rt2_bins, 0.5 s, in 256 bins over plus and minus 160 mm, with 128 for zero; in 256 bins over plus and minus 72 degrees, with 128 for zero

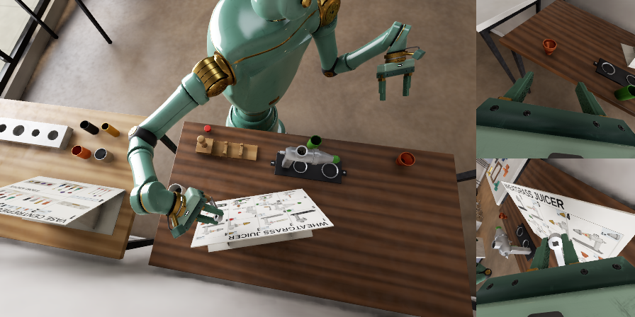R 449 -487 256, 59 48 -65, 28 -88 -39, 23. L 470 319 170, 74 -35 -57, -43 -90 -1, 80. Base. Camera 530 -419 949, -26 13 -96, 59 81 -5

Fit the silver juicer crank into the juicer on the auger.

0 128 128 128 128 128 128 254 128 128 128 128 128 128 69 122 178 117
